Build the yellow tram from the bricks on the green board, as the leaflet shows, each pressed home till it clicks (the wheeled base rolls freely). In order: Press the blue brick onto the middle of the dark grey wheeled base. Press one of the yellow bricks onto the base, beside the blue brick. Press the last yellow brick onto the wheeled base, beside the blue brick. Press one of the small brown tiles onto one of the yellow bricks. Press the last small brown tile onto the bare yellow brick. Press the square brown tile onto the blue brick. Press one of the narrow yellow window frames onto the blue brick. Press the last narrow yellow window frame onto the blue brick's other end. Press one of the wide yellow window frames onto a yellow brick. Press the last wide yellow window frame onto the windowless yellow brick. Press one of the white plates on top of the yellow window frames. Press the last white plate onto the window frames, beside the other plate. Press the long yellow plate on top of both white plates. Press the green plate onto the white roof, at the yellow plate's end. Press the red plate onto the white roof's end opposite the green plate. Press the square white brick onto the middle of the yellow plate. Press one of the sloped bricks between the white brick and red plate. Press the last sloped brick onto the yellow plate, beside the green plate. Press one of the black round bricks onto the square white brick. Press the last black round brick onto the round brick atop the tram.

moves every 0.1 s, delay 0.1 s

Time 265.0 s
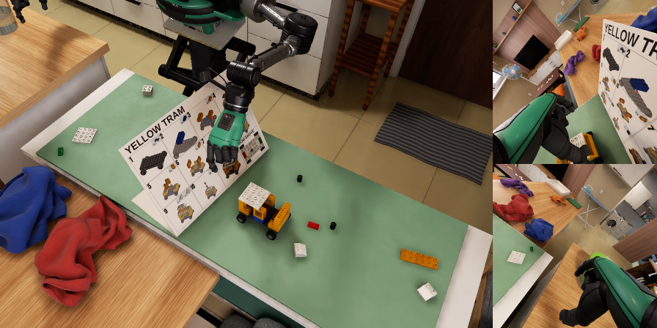C552 R333669535500600500449500414047t515504624i515589625m506543574r490540566l479539559e324671622 L479695418508600497549499587046t515494623i515411624m506457575r490460566l479461560e533668507

L463465521501497501500
L463465520
L461468521500498501500
L458473523500497501500e478488489
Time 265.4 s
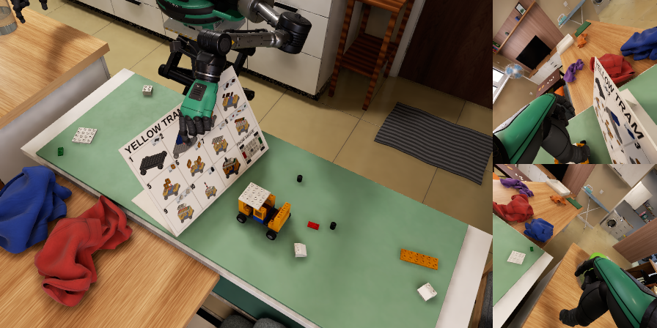C552 R333669535500600500449500414047t515504624i515589625m506543574r490540566l479539559e324671622 L463680426507600497546499589047t515496624i515411624m506457575r490460566l479461560e526664503

L456479524501497501500e477488490
L454485525501498501500e475490490
L453492526500498500500e475494491
L452497526500498500500e472494491
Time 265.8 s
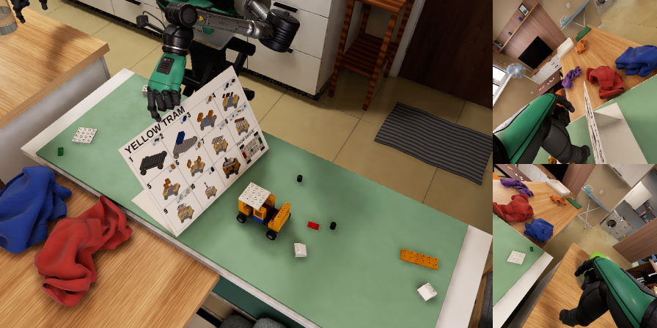C552 R333669535500600500449500414047t515504624i515589625m506543574r490540566l479539559e324671622 L443672437506600498542499591047t515496624i515411624m506457575r490460566l479461560e516660499

L451499526501497501500
L451499526
L452500526500498501500
L452500526500497501500
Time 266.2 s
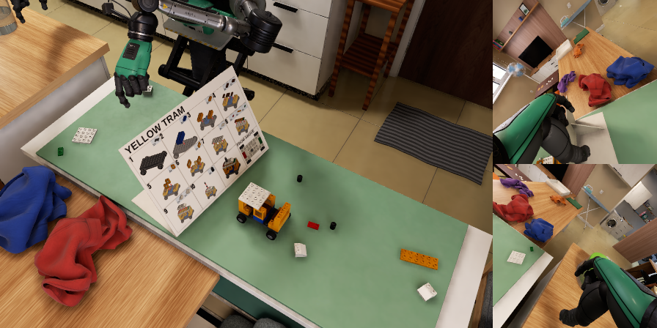C552 R333669535500600500449500414047t515504624i515589625m506543574r490540566l479539559e324671621 L422671448506600499539499592047t515496624i515411624m506457575r490460566l479461560e501658495

L452500527501497501500e463491499
L452500527500498501500
L452499526500498501500
L452501526501497501500
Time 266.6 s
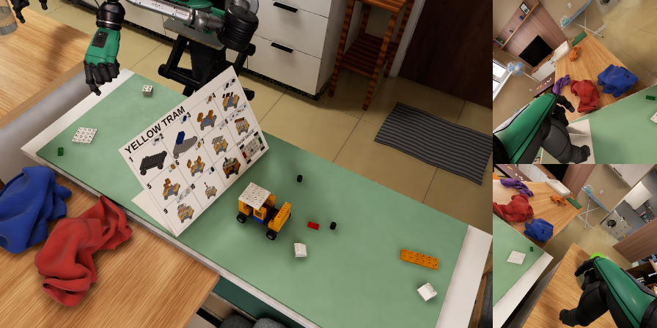C552 R333669535500600500449500414047t515504624i515589625m506543574r490540566l479539559e324671622 L401671460504600499535500594047t515496624i515411624m506457575r490460566l479461560e484655495

L451500526500497501500
L451500526500498501500
L452502526500498501500e456493516
L454506526500497501500e458494519
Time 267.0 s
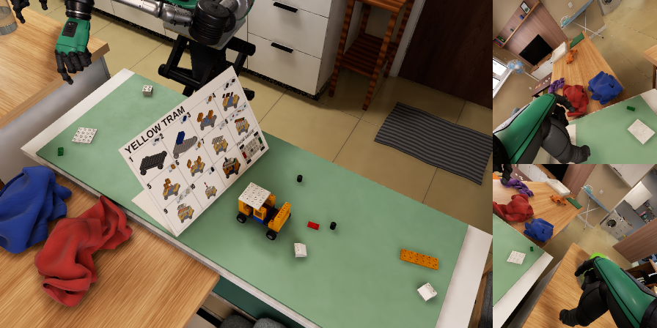C552 R333669535500600500449500414047t515504624i515589625m506543574r490540566l479539559e324671621 L380672471503600500531499595047t515496624i515411624m506457575r490460566l479461560e464652501

L459519523500497501500e464502517
L466531519500498501500
L480546511500498501500
L491552504500497501500
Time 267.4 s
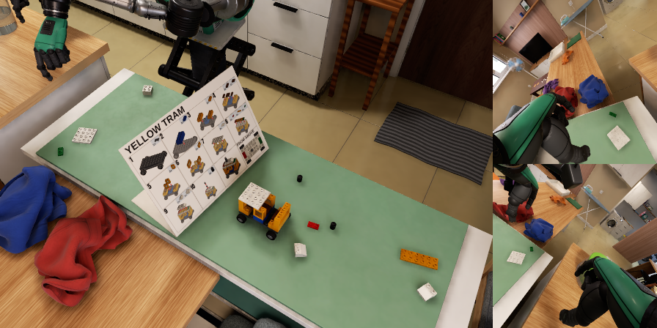C552 R333669535500600500449500414047t515504624i515589625m506543574r490540566l479539559e324671621 L363682480503600500528499596047t515496624i515411624m506457575r490460566l479461560e452656506

L498555501500497501500
L500555500500498501500e505524495
L500554500500498501500
L501554500500497501500
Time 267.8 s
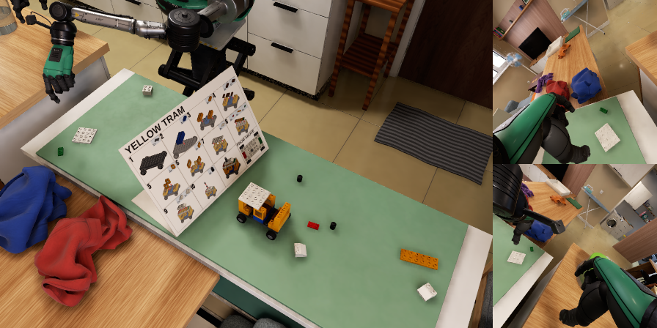C552 R333669535500600500449500414047t515504624i515589625m506543574r490540566l479539559e324671622 L362706480502600500524500597047t515496624i515411624m506457575r490460566l479461560e453667504

L501556500500497501500
L500554499500497501500e500524501
L500549500e498520503
L500543500500498501500e498519504
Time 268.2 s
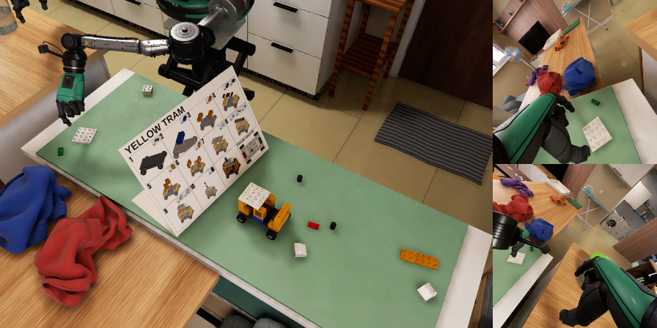C552 R333669535500600500449500414047t515504624i515589625m506543574r490540566l479539559e324671622 L362730480500600500520500598047t515496624i515411624m506457575r490460566l479461560e453678505

L500532500e498514504
L501523501
L500510500
L500503500
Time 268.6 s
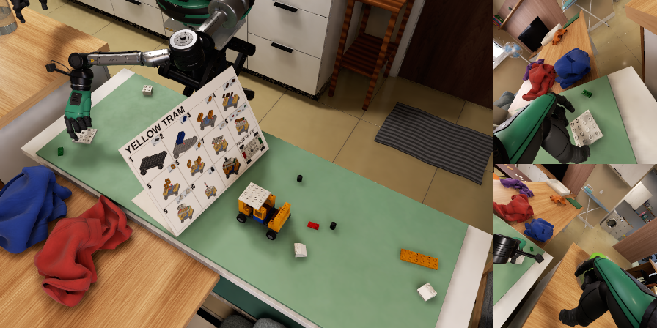C552 R333669535500600500449500414047t515504624i515589625m506543574r490540566l479539559e324671622 L362742481500600500518500598047t515496624i515411624m506457575r490460566l479461560e453683506

hold
hold
hold
hold
L500502500500498499500
